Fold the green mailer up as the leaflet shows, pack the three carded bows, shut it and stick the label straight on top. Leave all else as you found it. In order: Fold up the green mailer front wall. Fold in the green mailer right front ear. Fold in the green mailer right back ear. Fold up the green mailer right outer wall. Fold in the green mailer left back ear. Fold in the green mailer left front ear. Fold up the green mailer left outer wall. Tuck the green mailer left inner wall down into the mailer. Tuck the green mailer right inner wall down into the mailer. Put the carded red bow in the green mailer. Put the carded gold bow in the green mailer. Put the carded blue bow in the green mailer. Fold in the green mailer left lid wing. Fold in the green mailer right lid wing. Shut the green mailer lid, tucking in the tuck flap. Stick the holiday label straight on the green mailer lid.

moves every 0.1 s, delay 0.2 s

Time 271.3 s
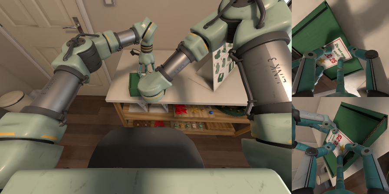C552 R499598354495562579504579439031t500476647i520511646m479511646e552514321 L498599376500600502493498600044t500532648i525480647m477487647e446544327 E500552

R500453494i500499500m500499500e515469481 Lt500495499i498507500
R500462495 Li498508500
R500476497 Li498509500
R500489498 Lm500501500
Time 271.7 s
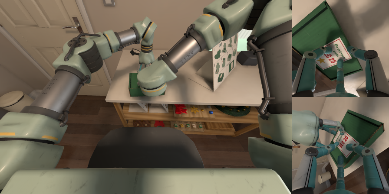C552 R499585352495561579504579439033t500476647i521513647m479513647e556505316 L498599376500600501493499600040t500528647i524482647m477487647e447544327 E500552

Lt500498499
Li500503500
hold
R502499499499500500500 L499501500t500498499i501502500
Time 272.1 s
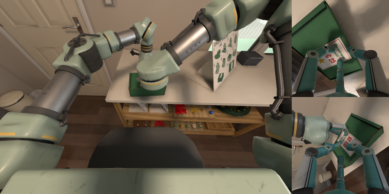C552 R499580351495561579504579439033t500476647i521513647m479513647e558501313 L498599376500600501493499600036t500527647i522489646m477486646e447544327 E500552

R512498498495500500500 L499491500i501501500
R524496497490500499500 L497479499501500500500t500498499
R538493496485500499500 L490464491502500500500t500499500i501499500
R548491494481500499500e566499483 L480456481503500500500t500500501i500497500e468477497
R553490493478500499500 L466460469505500500500t500501501e447481495
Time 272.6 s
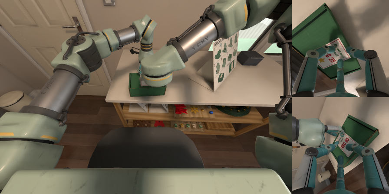C552 R504580351495566575504575434033t500476647i521512647m479513647e562501312 L497597376500600501493499600035t500526646i523490646m477487647e447542326 E500552

R554490493477499499500 L456469461505500500500e434489491
R553491493477499499500 L449478457506500501500
R553491494477499499500 L446481456506500501500
R554491494477500499500 L446482455506500501500
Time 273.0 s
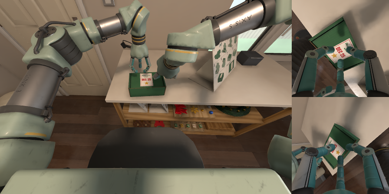C552 R520578349496582557506557418033t500476647i521512647m479513647e583500306 L487585367500600507493493600036t500526647i523487646m477487647e432536325 E500552

R554491494477500499500 L446483454505500500500
R551492493478500499500 L447483454505500500500
R544493494481499499500 L447483455505500501500
R529495496487499499500 L451484458505500501500
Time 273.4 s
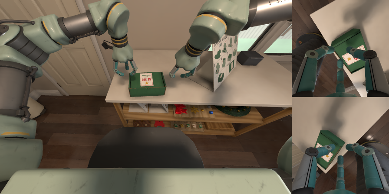C552 R538575347497594535506535407033t500476647i521512647m479513647e600503298 L470579353499599514493486599036t500526647i523487646m477487647e410533318 E500552

R515497497 L456486463504500501500
R505498498 L470490474503500500500
hold
hold
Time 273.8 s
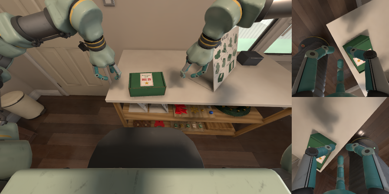C552 R547574346498598521507521403033t500476647i521512647m479513647e606504294 L455575341499598520493480598036t500526647i523487646m477487647e392531308 E500552

hold
hold
hold
hold
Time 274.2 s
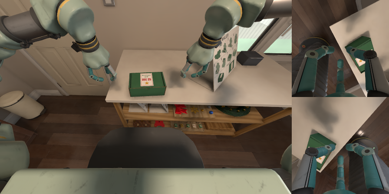C552 R548574346498598521507521403033t500476647i521512647m479513647e606504294 L453574338499598521493479598036t500526647i523487646m477487647e388531305 E500552

hold
hold
hold
hold
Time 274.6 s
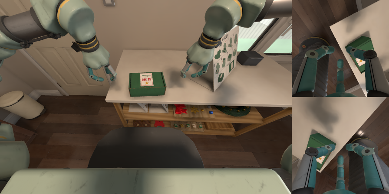C552 R548574345498598521507521403033t500476647i521512647m479513647e606504294 L453574338499598521493479598036t500526647i523487646m477487647e388531305 E500552

hold
hold
hold
hold
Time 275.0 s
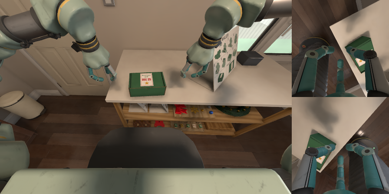C552 R548574346498598521507521403033t500476647i521512647m479513647e606504294 L453574338499598521493479598036t500526647i523487646m477487647e388531305 E500552

done
